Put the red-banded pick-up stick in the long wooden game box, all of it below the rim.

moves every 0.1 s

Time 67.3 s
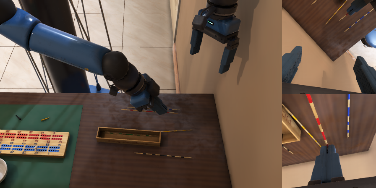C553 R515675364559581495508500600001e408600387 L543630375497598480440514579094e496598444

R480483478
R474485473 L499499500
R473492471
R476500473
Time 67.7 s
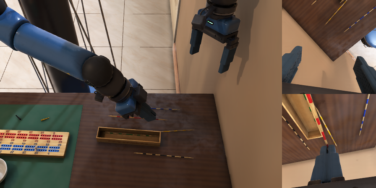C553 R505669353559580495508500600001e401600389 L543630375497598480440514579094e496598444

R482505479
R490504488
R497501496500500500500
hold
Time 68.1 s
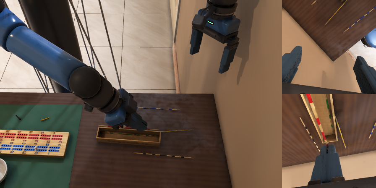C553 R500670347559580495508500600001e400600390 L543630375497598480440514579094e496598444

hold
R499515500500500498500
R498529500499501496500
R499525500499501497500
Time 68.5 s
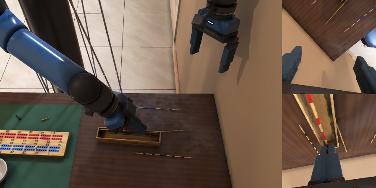C553 R500677347562578495508500600001e401600389 L543630375497598480440514579094e496598444

R500516500
R500511500
R499509501
R500507500
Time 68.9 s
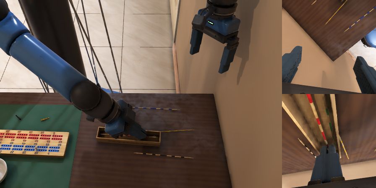C553 R500683347563578494508500600001e403600388 L543630375497598480440514579094e496598444

R500506500
R500503500
hold
R500500500
hold
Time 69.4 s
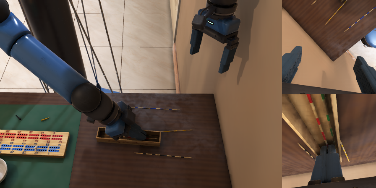C553 R500684347562578495508500600001e403600388 L543630375497598480440514579094e496598444

R500500500500500500510
R500499500500500500506
hold
hold
hold
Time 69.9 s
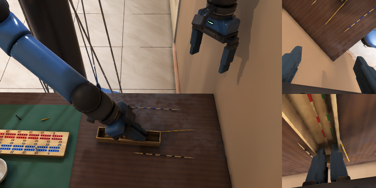C553 R500684347562578495508500600011e403600388 L543630375497598480440514579094e496598444

hold
R500499500
R500492500
R500485500
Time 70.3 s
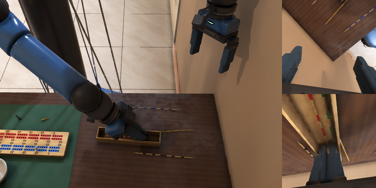C553 R500684347562578495508500600005e403600388 L543630375497598480440514579094e496598444

R500479500
R499476501
R499484500
hold
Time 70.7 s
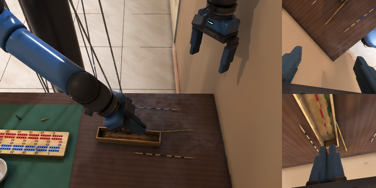C553 R499674347562578494508500600005e399600390 L543630375497598480440514579094e496598444

hold
hold
R481489502500500500540
R462478504500500500540
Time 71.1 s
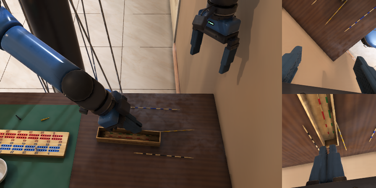C553 R494671347562578495508500600005e396600392 L543630375497598480440514579094e496598444

R455475505500500500540
R458476504500500499540
R474486502500500500540
R493496501500500500540
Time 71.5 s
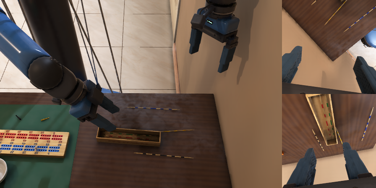C553 R479663349563578495508500600049e385598403 L542630375497598480440514579094e496598444

R501500500500500500540
R501501500500500500530
R500500500
hold
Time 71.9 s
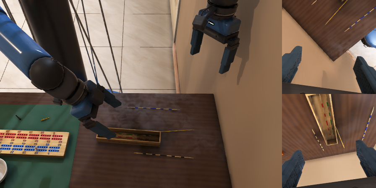C553 R480663349563578495508500600094e385598403 L543630375497598480440514579094e496598444

hold
hold
hold
hold
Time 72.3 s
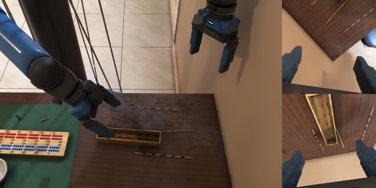C553 R480663349563578494508500600094e385598404 L543630375497598480440514579094e496598444

hold
hold
hold
hold
hold
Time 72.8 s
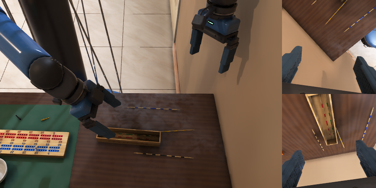C553 R480663349563578494508500600094e385598404 L543630375497598480440514579094e496598444

hold
hold
hold
hold
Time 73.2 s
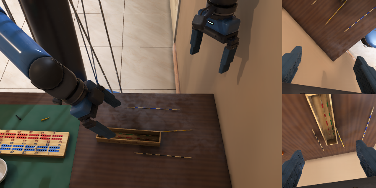C553 R480663349563578494508500600094e385598404 L543630375497598480440514579094e496598444

hold
